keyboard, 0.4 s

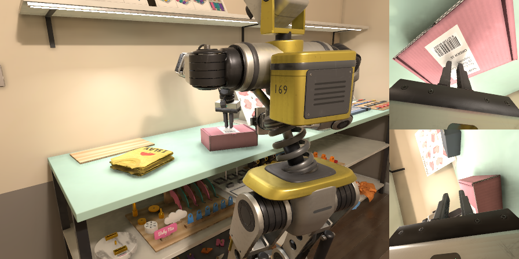R 265 263 1159, -4 21 98, 1 98 -21, 23. L 152 295 1232, 6 99 15, -85 -3 53, 14. Base. Camera 387, -1 24 97, 100 4 0

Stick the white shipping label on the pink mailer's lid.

R> d71 r13 w28 z37 L> d2 f1 s6
